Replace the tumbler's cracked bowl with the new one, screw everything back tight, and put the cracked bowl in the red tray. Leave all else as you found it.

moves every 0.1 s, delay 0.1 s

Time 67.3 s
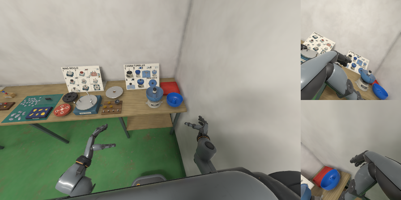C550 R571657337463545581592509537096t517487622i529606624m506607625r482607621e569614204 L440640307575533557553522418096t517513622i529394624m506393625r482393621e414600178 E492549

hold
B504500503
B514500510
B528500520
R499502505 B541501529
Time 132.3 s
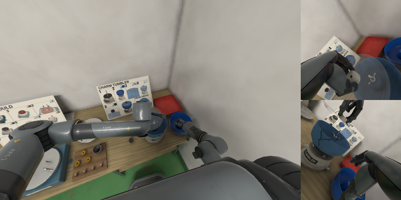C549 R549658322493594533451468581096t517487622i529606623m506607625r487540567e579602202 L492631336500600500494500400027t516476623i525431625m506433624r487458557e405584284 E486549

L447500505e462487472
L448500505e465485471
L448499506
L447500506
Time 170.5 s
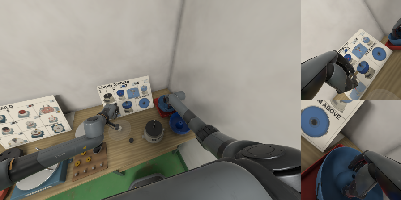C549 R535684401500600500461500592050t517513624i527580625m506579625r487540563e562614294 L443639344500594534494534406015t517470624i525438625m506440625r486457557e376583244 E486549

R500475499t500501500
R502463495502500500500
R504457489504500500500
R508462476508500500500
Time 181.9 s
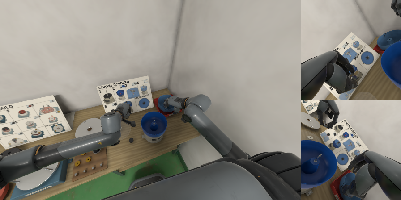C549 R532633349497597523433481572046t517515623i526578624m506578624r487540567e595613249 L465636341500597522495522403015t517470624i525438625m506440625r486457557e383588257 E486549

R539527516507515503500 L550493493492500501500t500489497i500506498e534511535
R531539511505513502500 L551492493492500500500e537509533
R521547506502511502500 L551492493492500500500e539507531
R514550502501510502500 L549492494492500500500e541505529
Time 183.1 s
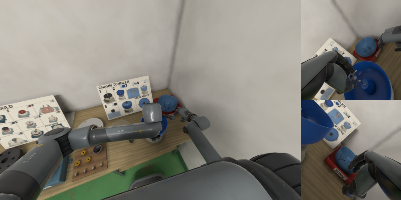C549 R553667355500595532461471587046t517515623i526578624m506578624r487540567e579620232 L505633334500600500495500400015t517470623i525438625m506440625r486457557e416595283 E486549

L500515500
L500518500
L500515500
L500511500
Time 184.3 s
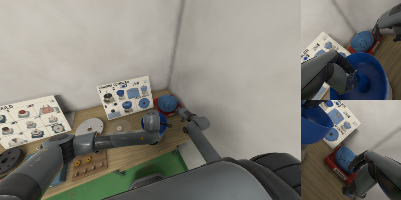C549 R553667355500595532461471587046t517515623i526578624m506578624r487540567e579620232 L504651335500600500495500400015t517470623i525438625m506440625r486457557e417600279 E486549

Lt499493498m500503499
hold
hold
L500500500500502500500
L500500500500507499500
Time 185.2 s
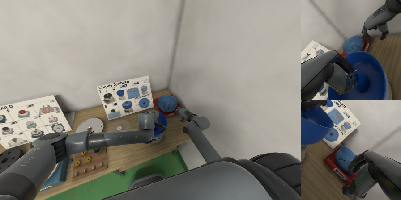C549 R553667355500595532461471587046t517515623i526578624m506578624r487540567e579620232 L505652335500600501464500407015t516470623i525438625m506440624r486457557e412597279 E486549

L499500500499528499500t501491498m500503499
L500499500499521500500t501493499i500505499
L500500500500511500500t500498499i500502499m500501499
L500500500t499501500i500500499m500499500
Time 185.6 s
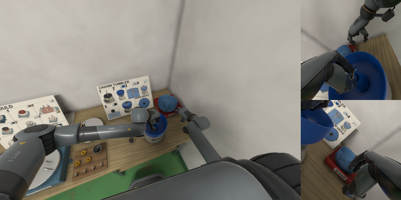C549 R553667355500595532461471587046t517515623i526578624m506578624r487540567e579620232 L504652335500600500432500426014t517470623i525437625m506441625r486457557e405587282 E486549

Lt499502500i500499500m500498500
Lt499502500i500498500m500497500
Lt500503500i500498500m500497500
Lt500506500i501494500m500493500r500501501
Lt500511500i501489500m500487500r500501505
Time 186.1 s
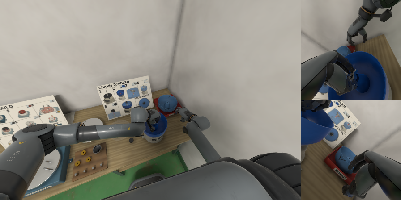C549 R553667355500595532461471587046t517515623i526578624m506578624r487540567e579620232 L504652335500600500432500427021t516473623i525435625m506437624r486457557e405587282 E486549

Lt500515500i501485500m500483500r500503506
Lt500517500i502484500m500482500r500502507
Lt500518500i502483500m500482500r500501505
Lt500519500i502483500m500482500
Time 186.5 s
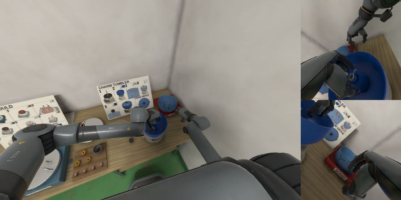C549 R553667355500595532461471587046t517515623i526578624m506578624r487540567e579620232 L504652335500600500432500427057t516490624i527417625m506417625r487460564e405587282 E486549

Lt501518498i501486500m500482500r500500502
Lt501513498i501486498m500485500r500500501
hold
hold
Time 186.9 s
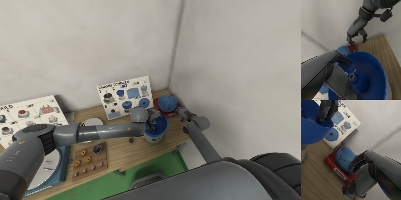C549 R553667355500595532461471587046t517515623i526578624m506578624r487540567e579620232 L504652335500600500432500427096t517511622i529397624m506395625r487460566e405587282 E486549

hold
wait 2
L499498501502494499500
L498497501504488498500
L498496501506485498500
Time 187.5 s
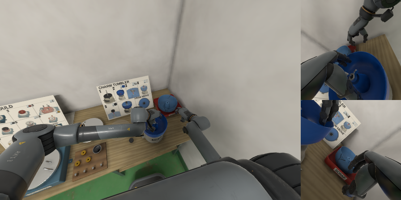C549 R553667355500595532461471587046t517515623i526578624m506578624r487540567e579620232 L504652335501600501434501425096t517513622i529394623m506393625r487460566e405588281 E486549

L498496502506484498500e503516490
L499496502506484498500
L499496501506485498500
L499496501506485498500
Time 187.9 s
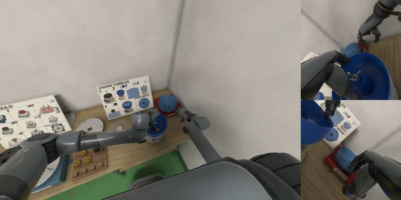C549 R553667355500595532461471587046t517515623i526578624m506578624r487540567e579620232 L504650336503599510454510412096t517513622i529394623m506393625r487460566e406595277 E486549

L498496502506484498500
L498496502506484498500
L498497502506485498500
L499497501506485498500e512511496
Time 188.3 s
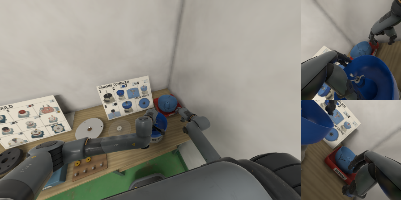C549 R553667355500595532461471587046t517515623i526578624m506578624r487540567e579620232 L503648337503598519476519405096t517513622i529394623m506393625r487460566e409602273 E486549

L499497501505486499500
L500498501503491499500
hold
hold
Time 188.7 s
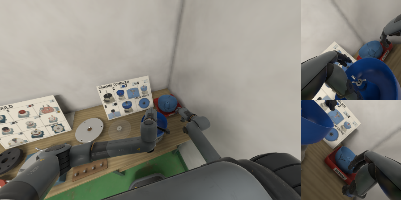C549 R553667355500595532461471587046t517515623i526578624m506578624r487540567e579620232 L502646338502596526495526404096t517513622i529394623m506393625r487460566e414606271 E486549

hold
L499501507
L498503513
L498504516
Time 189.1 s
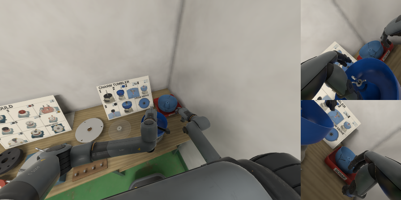C549 R553667355500595532461471587046t517515623i526578624m506578624r487540567e579620232 L502647339502596526495526404096t517513622i529394623m506393625r487460566e414606272 E486549

L497504515
L497502515
L497500514e500495506
L497500512e500495506
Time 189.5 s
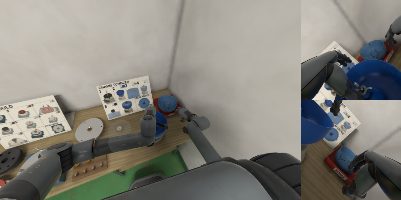C549 R553667355500595532461471587046t517515623i526578624m506578624r487540567e579620232 L501648346501597526495526404096t517513622i529394623m506393625r487460566e415605273 E486549

L497500510
L499500510
L502500511
L504500511
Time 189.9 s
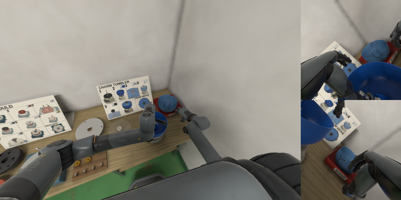C549 R553666355500595532461471587046t517515623i526578624m506578624r487540567e579620232 L500648350501597526495526404096t517515621i529394623m506393625r487460566e416603275 E486549

L506500511t500497501
L511500508
L516500505t501497501
L518500499t502497501
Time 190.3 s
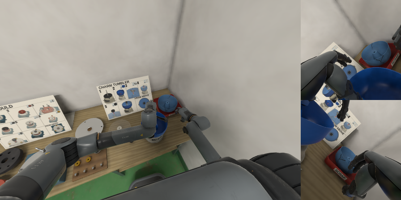C549 R553667355501595532461471587046t517515623i526578624m506578624r487540567e579620232 L503648354502597526494526404096t516514621i529394623m506393625r487460566e419603277 E486549

L518500493
L515500486e508502500
L510500482t503501500e502502498
L502500480
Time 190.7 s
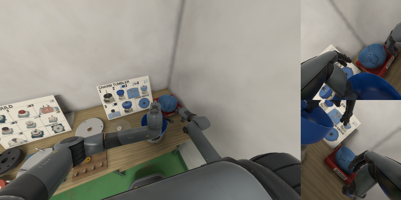C549 R553667355500595532461471587046t517515623i526578624m506578624r487540567e579620232 L510648352501596526495526404096t516510623i529394623m506393625r487460566e424604278 E486549

L494500481t502503499
L487500485t501505498
L483501491t499506498
L481501499t498506498
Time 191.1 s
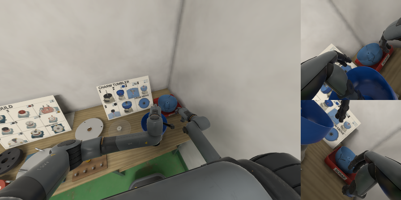C549 R553667355500595532461471587046t517515623i526578624m506578624r487540567e579620232 L508648345502596527495527404096t520509623i529394623m506393625r487460566e421606275 E486549

L480500507t497505498
R499500501 L483500515t496503498e489493502
L488500519t496500499e496492506
L497500521t496497500e503494508
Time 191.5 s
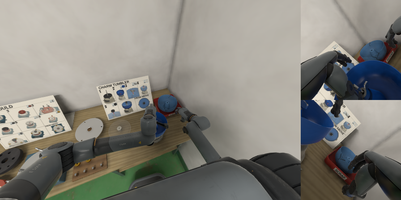C549 R553667355500595532461471587046t517515623i526578624m506578624r487540567e579620233 L501649347502596526495526404096t520516620i529394623m506393625r487460566e415604274 E486549

L505500520t497493502e510496509
L513499515t499492503e515498509
R501500500 L518499509t501491503e517500508
L520499500501500500500t502491503e516502506
